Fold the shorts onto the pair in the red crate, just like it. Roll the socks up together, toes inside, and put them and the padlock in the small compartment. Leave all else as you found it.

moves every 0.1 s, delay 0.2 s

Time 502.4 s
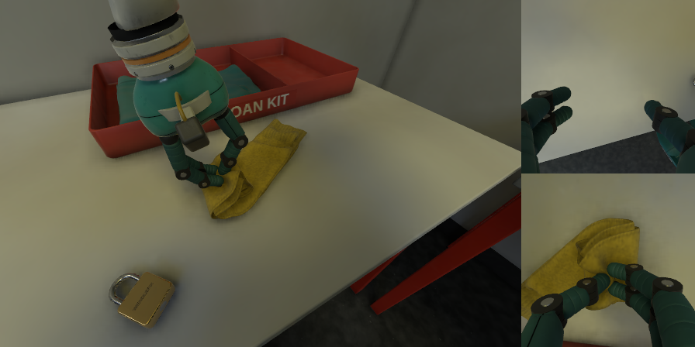C545 R486555304519598510412521458000t500493644i512507645m488507646e525449325 L406516255496598517598501518078t500548646i512453647m488453647e390480176 E460545

R501499500506500489500t500494501i500506501m500506501
R501499500505500491500
R501500501503500492500t500496500i500504500m500505500
R501500501502500495500m500505500
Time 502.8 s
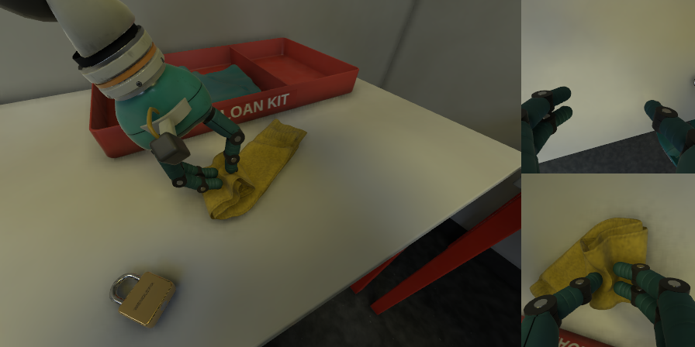C545 R486555305536592518417540461012t500485646i512514646m488514646e515451320 L406516255496598517598501518078t500548646i512453647m488453647e390480176 E460545

R502500501t500497500i500504500m500506500
R503500502499500502500t500497500i500505500m500506500
R504500502498500504500t500496500i500506500m500507500
R504500501498500505500t500496500i500507500m500507500
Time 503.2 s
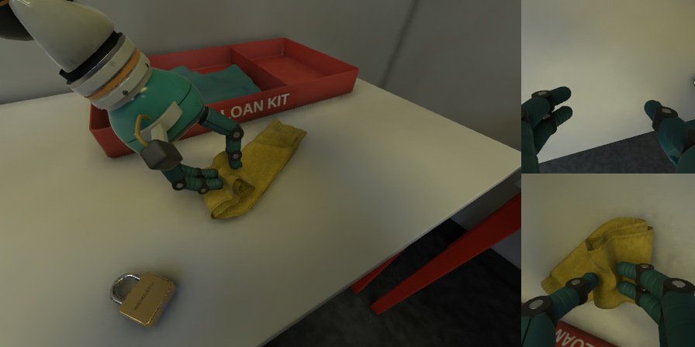C545 R487555305542588521420547462021t500481646i512518646m488519646e512452318 L406516255496598517598501518078t500548646i512453647m488453647e390480176 E460545

R504500502498500506500t500496499i500507500m500507500
R503500501497500506500t500496499i500507500m500507500
R503500501497500505500t500495500i500507500m500507500
R503500502498500504500i500506500m500506500e509495504
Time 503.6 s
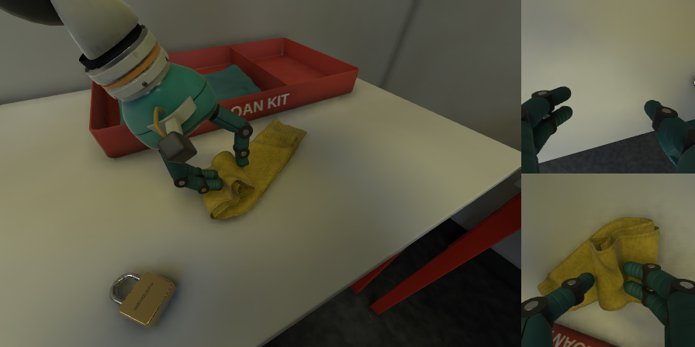C545 R489555306536592518417540461032t500476646i512525646m488526646e517451321 L406516255496598517598500518078t500548646i512453647m488453647e390480176 E460545

R503500502498500504500t500495500i500507500m500507500
R503500501498500504500t500496500i500506501
R504501501498500504500t500495500i500507501m500506501
R504501502497500507500
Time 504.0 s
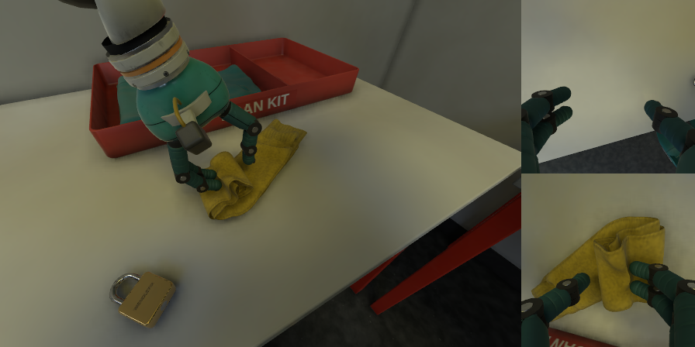C545 R490555306529594514415533460044t500471645i512531646m488532646e522449324 L406516255496598517598501518078t500548646i512453647m488453647e390480176 E460545

R504502502496500509500t500497500i500505500m500504501
R504503502495500510500
R504504502495500511500t500498500
R503504502495500511500m500501500
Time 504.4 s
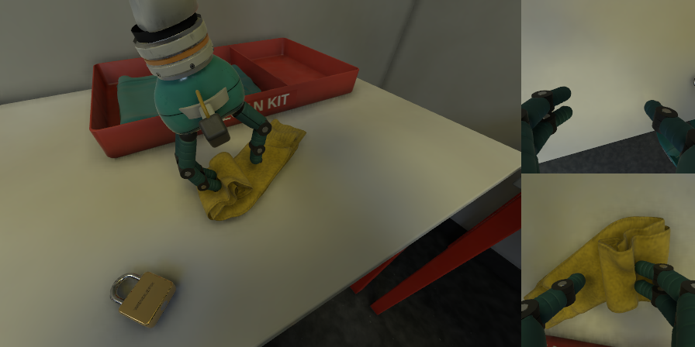C545 R491555307520598510412522458053t500466645i512536647m488537647e529448327 L406516255496598517598500518078t500548646i512453647m488453647e390480176 E460545

R502504501495500511500i500501500
R501502500496500507500i500499500m500499500
R501501500
Ri500498500
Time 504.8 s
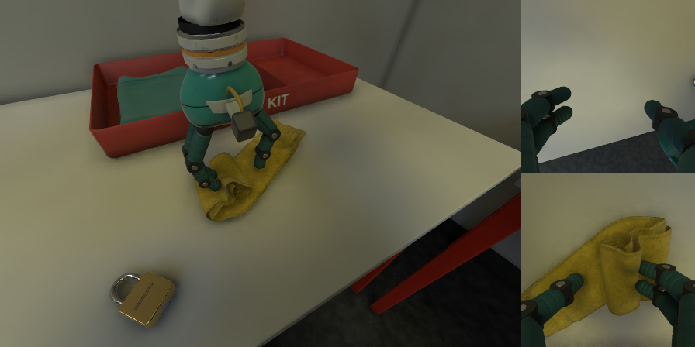C545 R492557307503600502410504457056t500465645i512538646m488537647e541449331 L406516255496598517598500518078t500548646i512453647m488453647e390480176 E460545

Ri500498500m500499499
R500500500t500501500i500499500
R499499500502500496500t500502500i500499500m500499500
R498497499505500490500t500506499i500496500m500496500
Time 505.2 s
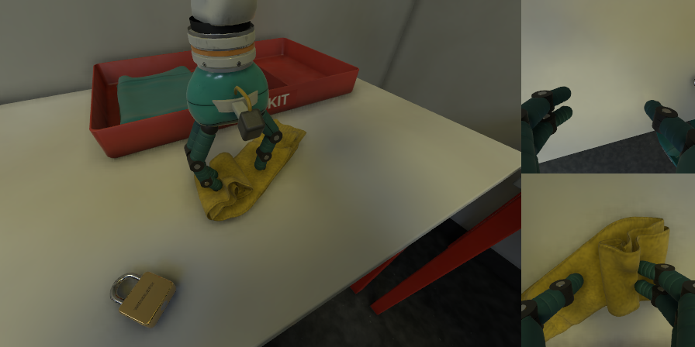C545 R492557307501600501410501457055t500465645i512537646m488536647e543449331 L406516255496598517598500518078t500548646i512453647m488453647e390480176 E460545

R496496498507500486500t500501500i500499500m500499500e464495488
R495496498507500485500t500506499i500495499m500495499e462496486
R495496498506500487500t500501500i500496500m500496500
R496497497505500490500t500502501i500495501m500496501
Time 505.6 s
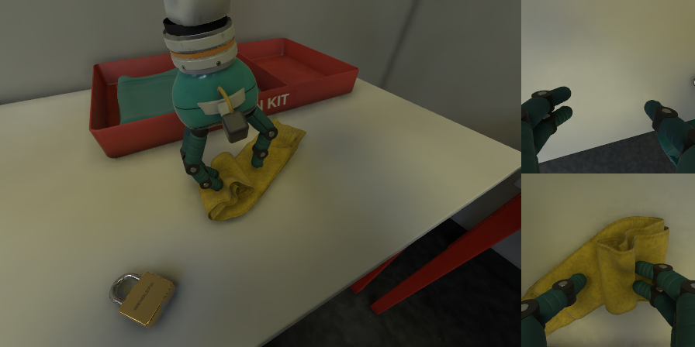C545 R492556307513599507411515458049t500468645i512535646m488534646e534448329 L406516255496598517598501518078t500548646i512453647m488453647e390480176 E460545

R495497497504500492500t500502501i500496501m500496501
R495498497503500494500t500503500i500495500m500496500
R495499497502500495500t500504500i500494500m500495500
R496499497502500496500t500502500i500498500m500499500
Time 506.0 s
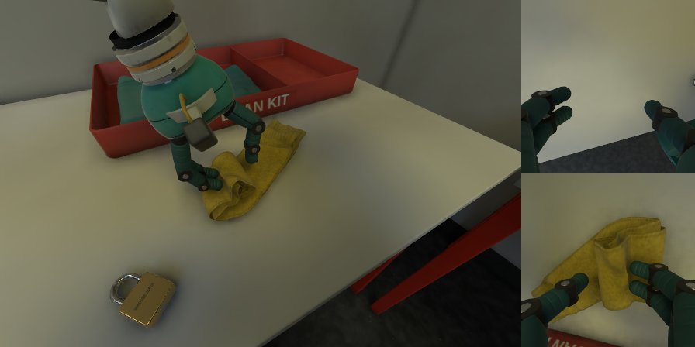C545 R490554306529595514415533459042t500471645i512530647m488530647e522448323 L406516255496598517598501518078t500548646i512453647m488453647e390480176 E460545

R496499497502500496500t500507499i500496499m500496499
R496499497502500496500t500504500i500496500m500496500
R496500498t500504500i500495500m500496500
R497500499499500502500t500504501i500496501m500496501
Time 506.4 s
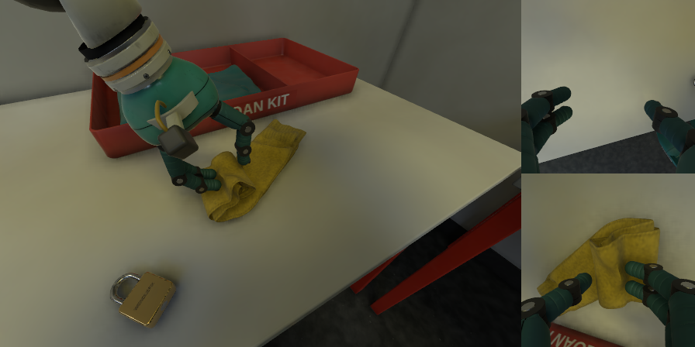C545 R488553305536592517417540461034t500475645i512526647m488526646e517449321 L406516255496598517598501518078t500548646i512453647m488453647e390480176 E460545

R498501499497500507500t500504500i500495500m500496500
R500502500495500512500t500504500i500495500m500495500
R501503500493500514500i500498499m500499499
R501502501493500514500t500507498i500495499m500495499
